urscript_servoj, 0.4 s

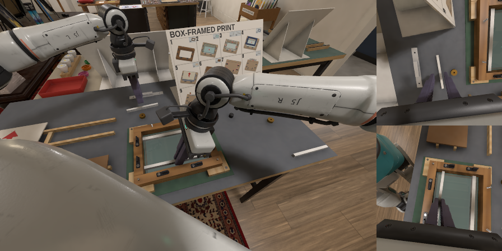R joints 96 -1 -97 95 -74 68 -37, 301 144 30, -19 24 -95, 77 64 0, 8. L joints 94 68 -88 93 -88 95 -20, 461 413 61, 0 0 -100, -72 -70 0, 30. Torso joints 307. Base. Camera 139 34 422, 58 28 -77, 44 -90 0
servoj([1.6810, -0.0169, -1.6935, 1.6567, -1.2831, 1.1799, -0.6544]) # right
rq_move(239) # right
servoj([1.6334, 1.1931, -1.5344, 1.6309, -1.5396, 1.6659, -0.3572]) # left
rq_move(195) # left
set_torso([0.307])
set_base([0.000, 0.000, 0.0000])

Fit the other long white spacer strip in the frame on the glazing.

servoj([1.6777, -0.0179, -1.6944, 1.6560, -1.2829, 1.1822, -0.6687]) # right
rq_move(223) # right
set_base([0.000, 0.000, 0.0003])
